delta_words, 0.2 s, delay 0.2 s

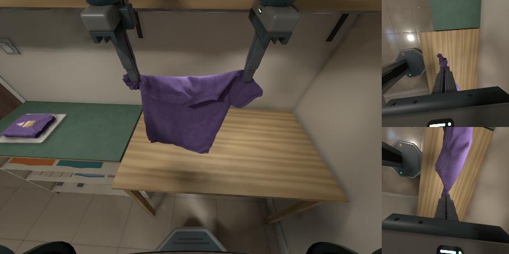R 163 204 383, 0 99 15, 0 -15 99, 3. L -163 202 384, 1 99 15, 0 -15 99, 4. Base. Head 0 48. Camera 694, 0 74 67, 100 0 0

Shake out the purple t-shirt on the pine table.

R right 1 down 41 near 25 tipnear 7 close 2 L left 1 down 42 near 25 tipnear 7 open 2 B501500500 E500500
